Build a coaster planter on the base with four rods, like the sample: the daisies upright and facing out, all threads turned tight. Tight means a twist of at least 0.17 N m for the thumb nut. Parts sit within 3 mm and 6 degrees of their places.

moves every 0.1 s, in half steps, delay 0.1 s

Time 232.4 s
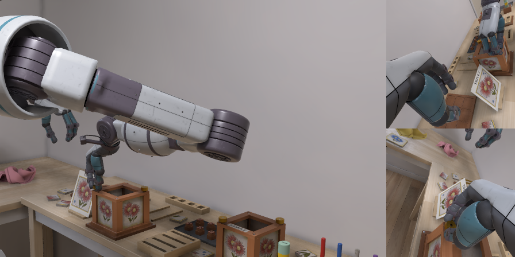C511 R423628655498600501455498589011t520543652i533575654m508575653e522564556 L379600712517599498402517508037t522470653i534413655m509414654e246512680

R498500501
Rt506528489i498485495m500488495
Rt502513496i499493498m500495498
R497500502500498500500t500499500i499500500m499500500
R497500502500496500500i499501500m500501500
R498500501500496500500i500501500
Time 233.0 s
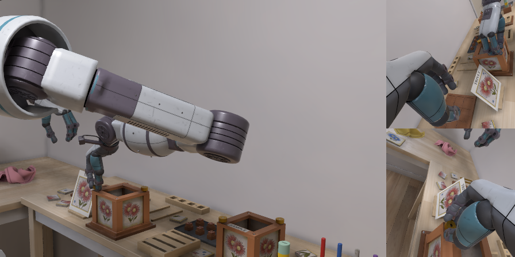C511 R423628655499600501456498590013t520542652i533576654m508576653e522564556 L379600712517599498402517508037t522470653i534413655m509414654e246512680

R500500500500490500500t500501500i500501500m501502500
R500500500500480500500t500500499i500502500m500502500
R500500500500462500500t500498499i500505500m500504500
R501500502500444500500i500503500m500504500
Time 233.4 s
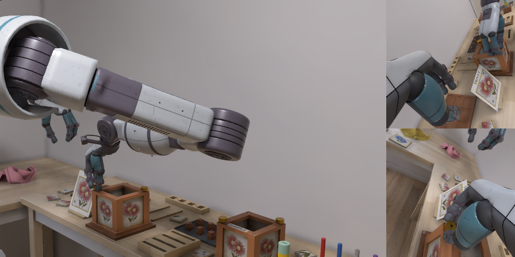C511 R423628655499600501448498586018t519540653i533577654m508578654e522563557 L379600713517599498402517508037t522470653i534413655m509414654e246512680

R501498502500434500500t501498500i500501500
R502498503498432501500i500498500m500500499e504442548
R502498503498434501500m500498500
R501498504498434501500t500498500i501500500
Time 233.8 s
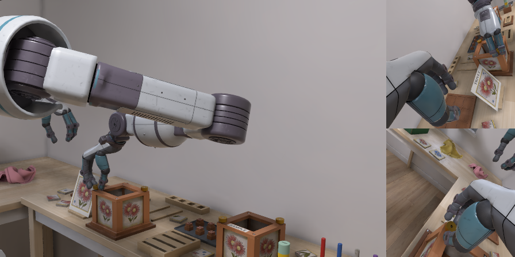C511 R423628655499600501416498555023t520537652i533580654m508581653e524552564 L379600713517599498402517508037t522470653i534413655m509414654e246512680

R500500500498432501500t501498501i500502500m501500501e486490557
R500498503498424501500t501498501m501501501
R501498504497414500500e469500580
R500500503497404500500m500501501
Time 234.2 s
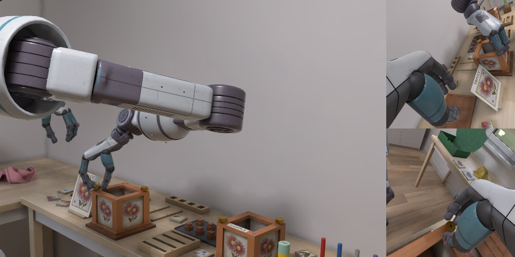C511 R423627656498600501400497507025t521535653i533581654m509580654e521550575 L379600712517599498402517508037t522470653i534413655m509414654e246512680

R498498504499396498500t500499500m500501500e448498605
R497502502498390497500
R498500504498386497500e433488612
R497502502498386497500
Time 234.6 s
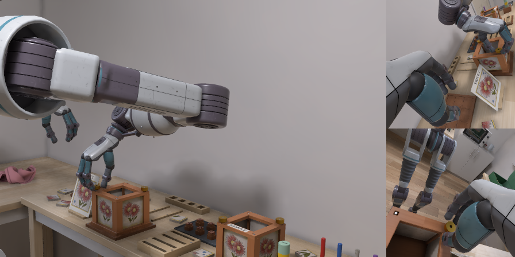C511 R423627656497600500416497446026t521535653i533581654m509581654e511550595 L379600713517599498402517508037t522470653i534413655m509414654e246512680

R497500502499386496500e433478596
R498502501499412496500
R500500500499456496500
hold
